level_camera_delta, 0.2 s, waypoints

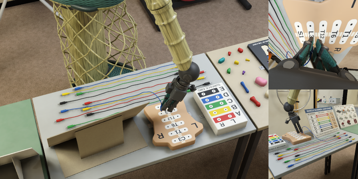R 116 1373 1130, -34 94 0, -1 -1 -100, 11. Camera 1464, -2 74 67, 100 2 0

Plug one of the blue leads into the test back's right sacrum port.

R501504501499500501489
